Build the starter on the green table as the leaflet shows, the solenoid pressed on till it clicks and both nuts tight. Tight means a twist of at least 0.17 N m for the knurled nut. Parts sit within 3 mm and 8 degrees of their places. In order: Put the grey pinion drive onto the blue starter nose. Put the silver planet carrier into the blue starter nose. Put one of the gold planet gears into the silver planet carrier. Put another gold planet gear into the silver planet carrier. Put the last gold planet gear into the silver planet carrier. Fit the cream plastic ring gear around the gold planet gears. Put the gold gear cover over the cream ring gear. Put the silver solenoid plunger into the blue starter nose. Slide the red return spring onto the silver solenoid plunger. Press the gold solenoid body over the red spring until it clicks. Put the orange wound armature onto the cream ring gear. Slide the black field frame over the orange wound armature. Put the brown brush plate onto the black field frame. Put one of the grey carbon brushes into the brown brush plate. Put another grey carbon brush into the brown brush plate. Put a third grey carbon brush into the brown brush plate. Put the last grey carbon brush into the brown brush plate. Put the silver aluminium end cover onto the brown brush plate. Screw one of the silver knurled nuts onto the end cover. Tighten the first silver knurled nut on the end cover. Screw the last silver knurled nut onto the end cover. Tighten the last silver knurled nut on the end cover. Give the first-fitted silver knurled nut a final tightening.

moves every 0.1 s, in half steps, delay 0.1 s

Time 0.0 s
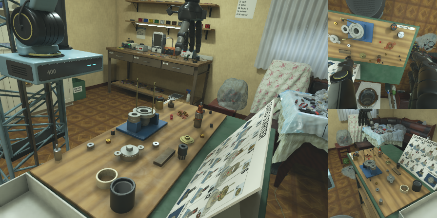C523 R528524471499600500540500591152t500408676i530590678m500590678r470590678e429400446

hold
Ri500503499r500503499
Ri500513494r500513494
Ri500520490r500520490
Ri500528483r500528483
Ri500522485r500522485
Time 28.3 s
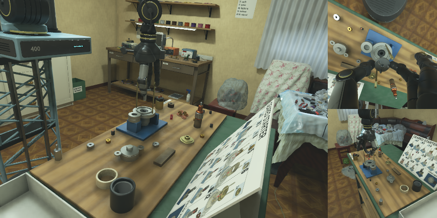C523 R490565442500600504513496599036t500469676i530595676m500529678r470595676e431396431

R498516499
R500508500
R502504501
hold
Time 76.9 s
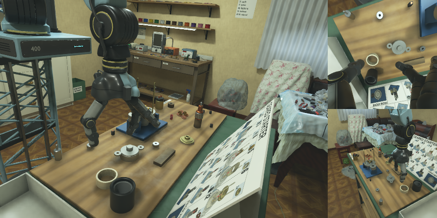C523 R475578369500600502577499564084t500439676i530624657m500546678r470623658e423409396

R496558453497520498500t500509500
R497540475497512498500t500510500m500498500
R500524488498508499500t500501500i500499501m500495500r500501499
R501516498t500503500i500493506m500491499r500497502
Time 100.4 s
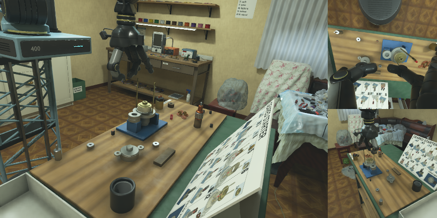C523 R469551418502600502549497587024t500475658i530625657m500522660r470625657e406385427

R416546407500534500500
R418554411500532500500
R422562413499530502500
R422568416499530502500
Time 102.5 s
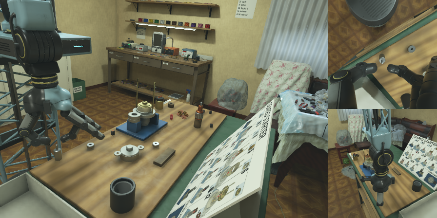C523 R431591377503600502590496544024t500475658i530625657m500522660r470625657e411408388

R504540505t500501500i500499500m500499500r500499500
R501530503i500501499r500500499
R499518502r500502498
R500510500
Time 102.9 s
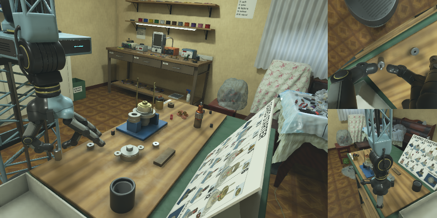C523 R431598378503600502590496544021t500477658i530623658m500520659r470623658e416414385

R501504498
hold
hold
Rm500497500
Rm500495500
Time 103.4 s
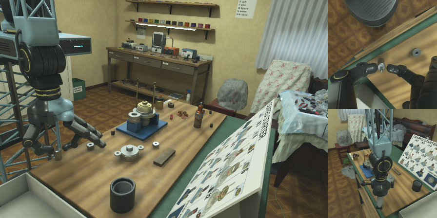C523 R431599378503600502590496544021t500476658i530625657m500521660r470625657e417415384

hold
Rm500495500
Rm500495500
Rt500501500m500499500
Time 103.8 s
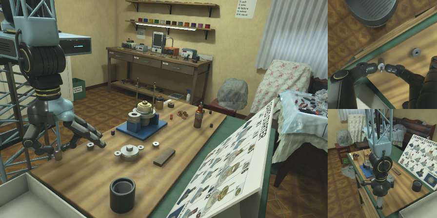C523 R431599378503600502590496544016t500476658i530625657m500516660r470625657e417415384

Rt500503499i500496503m500497498r500496504
Rt500504498i500493506r500493506
Rt500505499i500493506m500496498r500493506
Ri500492506r500492506
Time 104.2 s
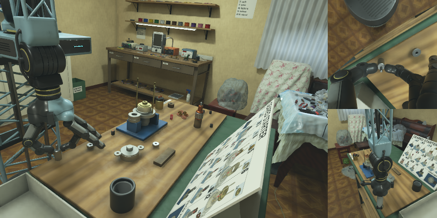C523 R431599378503600502590496544015t500477658i530620661m500515659r470620661e417415384

Ri500492506r500492506
Rt500503499i500492506r500492506
Ri500492505r500492505
hold
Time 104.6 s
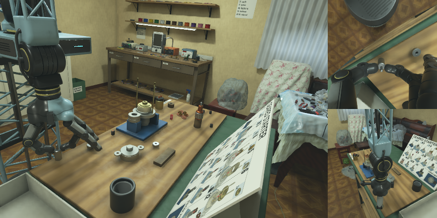C523 R431599378503600502590496544014t500478658i530611668m500515660r470612667e417415385

R500500500
R500496500i500497502r500496502
R500494500
R501484503500502500500t500504499i500496502m500494498r500496502
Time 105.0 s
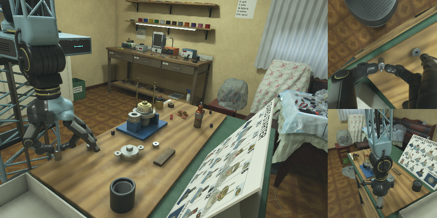C523 R431599378503600502590496544014t500478658i530606671m500515660r470606671e417415385

R504470505500506500500t500504498i500495502r500495503
R514452515500514500500i500495503r500493504
R533438534500526500500t500505498i500494503m500493497r500494503
R553432551500532500500r500495502
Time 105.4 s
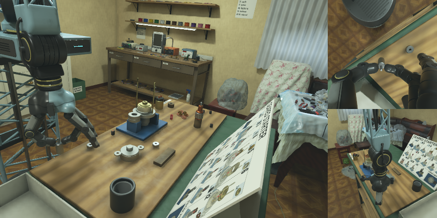C523 R433592380503600502593496538013t500478658i530600674m500515660r470599674e415410389

R570432566500536500500i500496502
R577438574500538500500
R583444580500540500500e527460598
R584452581503540499500e519470584
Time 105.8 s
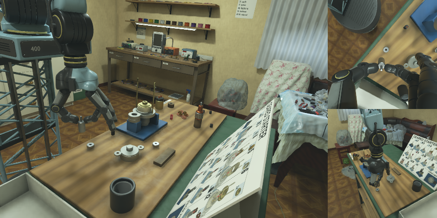C523 R447578393503600500599497512013t500479658i530596676m500515661r470595676e419398408

R584458581503538499500e516476570
R584462581501538498500i500499500r500499501e513482559
R584470581500538500500e516490551
R584478581500540500500e521498543
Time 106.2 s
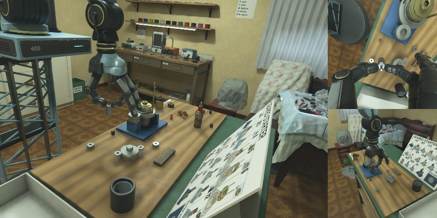C523 R464570410503600499599496484013t500479659i530595676m500515661r470595676e423393424

R578490575503540499500e530506539
R567502566503538499500e541510541
R548514548501530498500e542516535
R530518527501520498500
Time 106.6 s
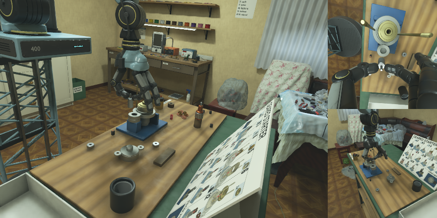C523 R481569425503600498590497456013t500479659i530594676m500515661r470595676e432394436

R510518511501512498500
R503512502501506498500
R502506501
R500502500500502500500
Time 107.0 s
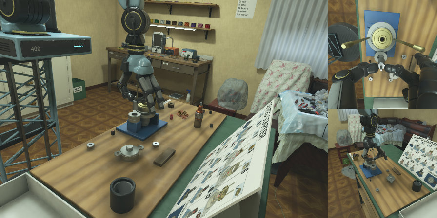C523 R482572426503600498587497451013t500479659i530594676m500515661r470595676e435396437

hold
hold
hold
hold
R498514499499500502500
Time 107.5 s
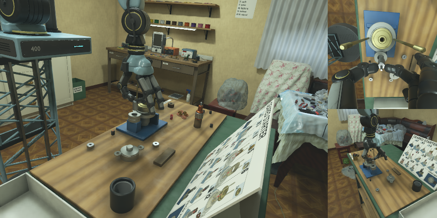C523 R482572426503600498586497450013t500479659i530594676m500515661r470595676e435396437

R497530498498500503500
R498536499
R500530500
R498520499
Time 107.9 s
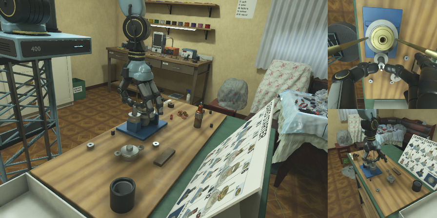C523 R482578426501600498586498450013t500479658i530594676m500515661r470595676e440400437

R498516499
R500510500
R500508500
hold
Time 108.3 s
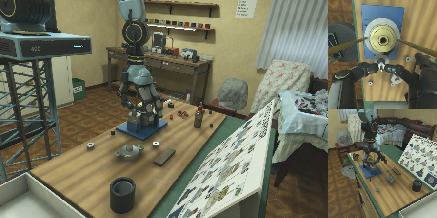C523 R482581426501600498587498450013t500479658i530594676m500515661r470595676e443402437

hold
Rt500502499m500496498
Rt500501500m500499500
Rt500499500m500501500
hold
Rt500498500m500502500
Rt500498500m500502500
Rt500494500i500502499m500506500r500502499
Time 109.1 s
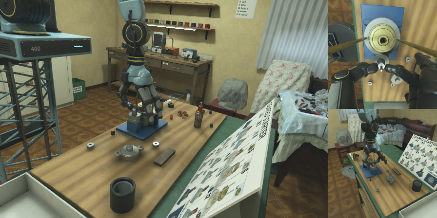C523 R482581426501600498587498450016t500477658i530594676m500516660r470595676e443403436

Rt500494500i500515492m500507500r500516492
Rt500497500i500517491m500505500r500520489
Rt500501500i500516490r500518489
Rt500503500i500515489r500511492
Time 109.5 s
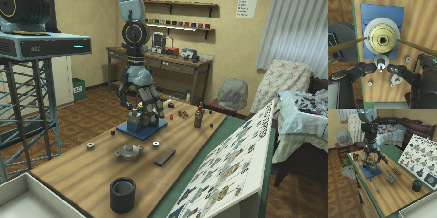C523 R482581426501600498587498450026t500472658i530606671m500522660r470608670e443403436

Ri500513490r500510492
R500488500i500509494r500509493
R500468500i500505496
R498436499i500503498r500503497
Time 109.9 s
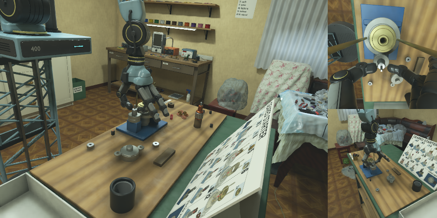C523 R482581426501600498587498450024t500475658i530622659m500523660r470621660e443402437

R497404501r500502498
R508388510502506501500r500503497
R526386527502514501500r500504496
R549410550500524500500
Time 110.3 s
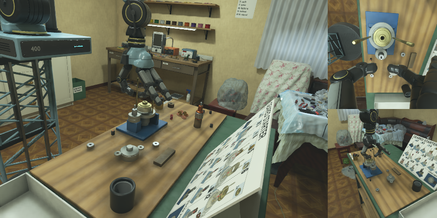C523 R483560427502600498585497448024t500475658i530625657m500523660r470622660e425389442

R570446577500530500500r500504496
R584486593500532500500r500503497
R589518593500530500500
R585542591501528498500
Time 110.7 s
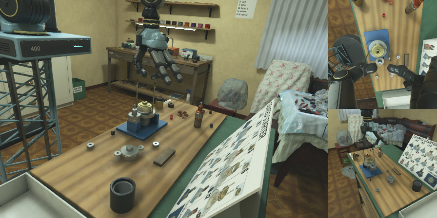C523 R495551440502600497574497433024t500475658i530625657m500523660r470622660e426388451

R578560587501526498500
R572576578501524498500r500503497
R564590569499522497500
R554602558500520496500
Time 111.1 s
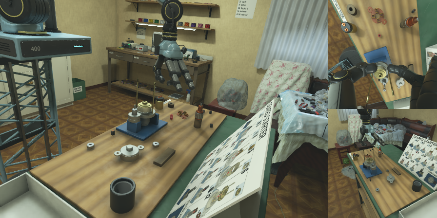C523 R511562458501600497560497420024t500475658i530625657m500523660r470621660e443399461

R544610547500518496500r500503497
R530606532499514497500
R517592518499510497500
R509568508499506497500r500503497
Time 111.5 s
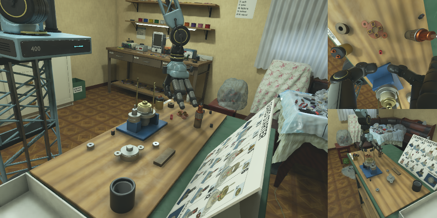C523 R520584468501600496549496413024t500475658i530625657m500523660r470619662e460415471

R502544501
R500524500501502498500r500503497
R498514499r500503497
R500508500
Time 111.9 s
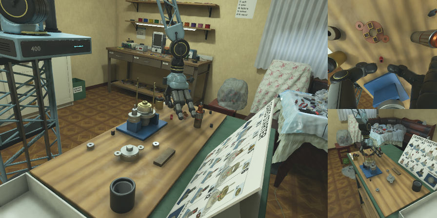C523 R522594469501600496546496412024t500475658i530625657m500523660r470617663e466422473

hold
hold
Rr500506495
hold
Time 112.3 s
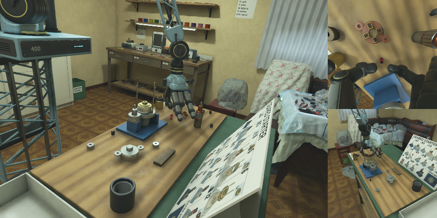C523 R522595469502600496546496411024t500475658i530625657m500523660r470615665e467423473

hold
R498516496t500503500m500496500r500507493
R497532493t500501499m500498499e517522491
R499538495t500503499i500497503m500495498r500503497e520526491
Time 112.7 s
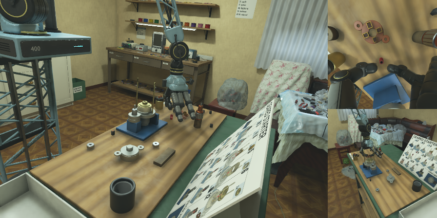C523 R521597469501600496546496411022t500476658i530625657m500521660r470619662e467424472

R499528497t500502500i500499500m500498500r500506495
R500516500t500500499m500499500r500506495
R498510499t500502499i500498502m500497499r500504497
R500506500t500502500i500502499m500499500r500503497
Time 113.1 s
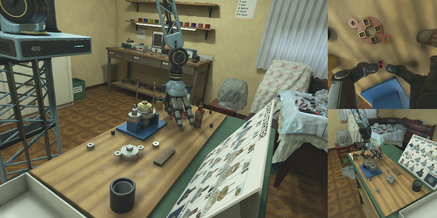C523 R521602468502600496546496411018t500478657i530623658m500519660r470623659e470428471

Rt500501500i500501500m500498500r500501499
Rt500500501i500501499m500501501r500502498
Rt500501501
Rm500499500
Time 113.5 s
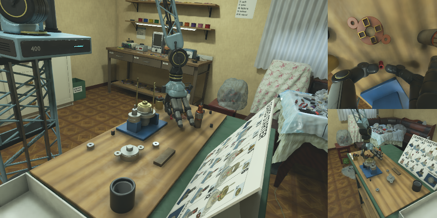C523 R521603468502600496546496411015t500479658i530624658m500517660r470624657e471429471

Rt500505500m500495500
Rt500505499
Rt500505500m500495501
Rt500499500m500499500
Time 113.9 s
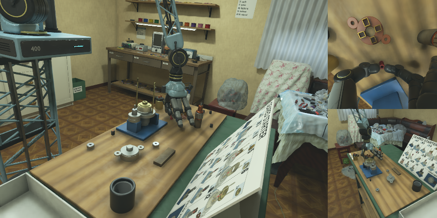C523 R521603468502600496546496411009t500483658i530624657m500514660r470625657e471429471

Rt500500499i500498502m500497498r500498502
Rt500501498i500493506m500495497r500493506
Rm500496497
Rt500503498i500492506m500496498r500492506
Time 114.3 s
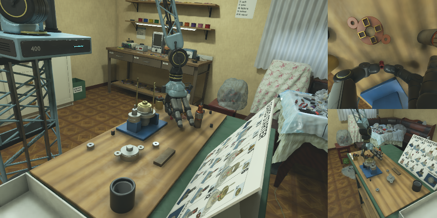C523 R521603468502600496546496411007t500482658i530621661m500513659r470621660e471429471

Rt500503499i500492506r500492506
Ri500492506r500492506
Ri500492505m500497499r500492505
R498498499i500494504r500492505
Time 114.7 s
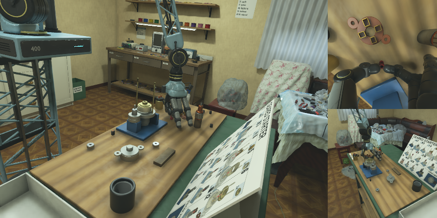C523 R521603468502600496546496411006t500483657i530612668m500512659r470612667e471429471

hold
R500494500i500495503m500496499r500493504
R500490500
R500476500
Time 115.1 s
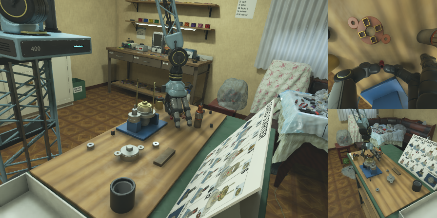C523 R521602468502600496546496411006t500483657i530605671m500512660r470603672e470428471

R498458499
R498426496500496500500t500503499i500498501m500496498r500499501
R493402491500494500500
R483380482500490500500
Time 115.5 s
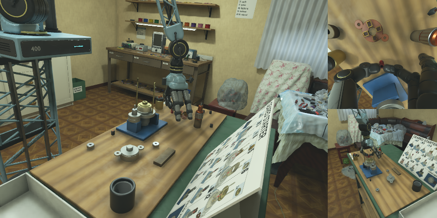C523 R521591468502600496548496412006t500483658i530602673m500512660r470601674e466422471

R473372472500488500500
R462372458500484500500i500498501r500500499
R451382445499480502500
R436398431499476502500
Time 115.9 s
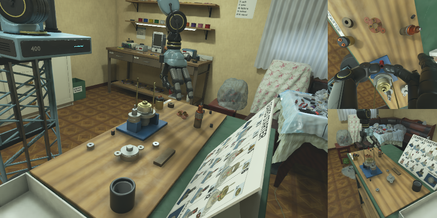C523 R515566461504600496556495417006t500483658i530601674m500512660r470600674e449403466

R426414421501474503500
R416440407501472503500
R411468400501470503500
R408508400499468502500
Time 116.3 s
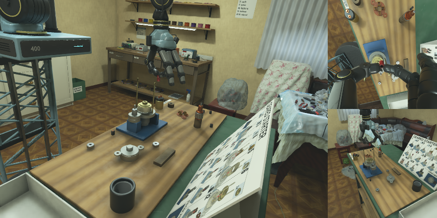C523 R499550445504600497571495429006t500483658i530600674m500512660r470601673e429389456

R415538409499468502500
R435562430498474503500
R460570455501482503500
R480558479499490502500
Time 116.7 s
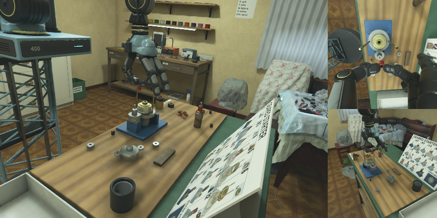C523 R484558428504600498584496446006t500483658i530600674m500512660r470601673e424388444

R493538491
R498520499498498499500
R500512500500498500500
hold
